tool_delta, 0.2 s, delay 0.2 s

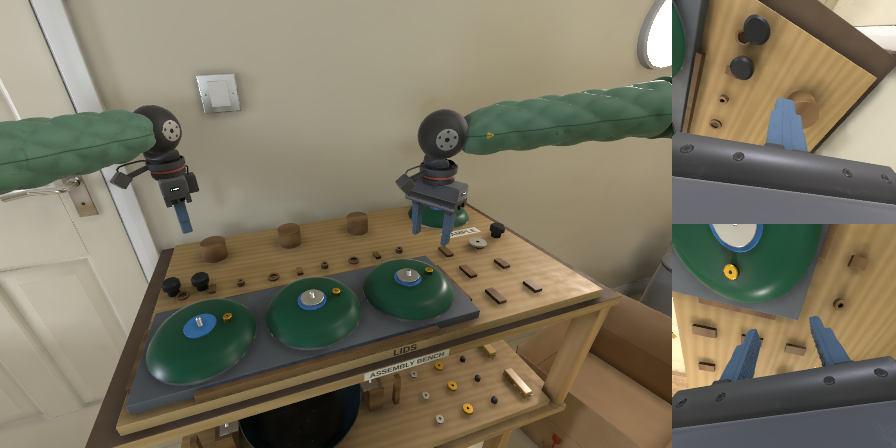R 188 339 574, 0 100 0, -69 0 73, 58. L -344 311 595, 0 100 0, -52 0 86, 0. Base. Camera 455, -2 47 88, 100 4 0

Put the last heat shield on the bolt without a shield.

R399477511500500502500 L500500500500500500500 B500500500
